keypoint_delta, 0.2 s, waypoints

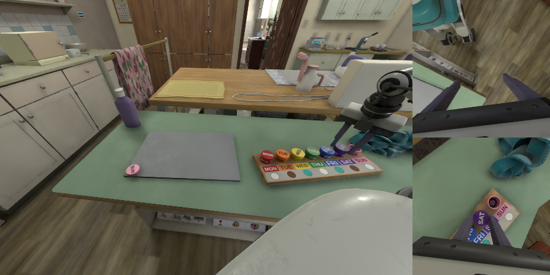R 525 367 381, 15 98 12, 62 0 -78, 45. L -392 183 39, 0 100 0, -85 0 -52, 128. Head -32 40. Camera 1364, 0 64 77, 100 0 0

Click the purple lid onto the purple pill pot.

R501506499504499496496499506 L500500500500500500500500500 E501501
